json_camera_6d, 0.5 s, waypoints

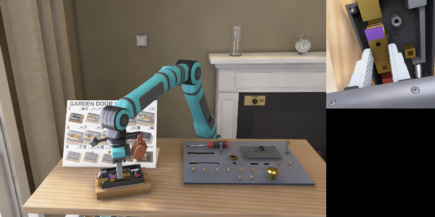R -164 245 1144, 3 94 33, -22 -31 92, 25. Camera 681, -3 -94 -33
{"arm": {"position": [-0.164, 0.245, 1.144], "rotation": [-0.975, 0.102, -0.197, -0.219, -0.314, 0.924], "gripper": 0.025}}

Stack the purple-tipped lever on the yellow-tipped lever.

{"arm": {"position": [-0.163, 0.249, 1.146], "rotation": [-0.975, 0.102, -0.197, -0.219, -0.314, 0.924], "gripper": 0.000}}
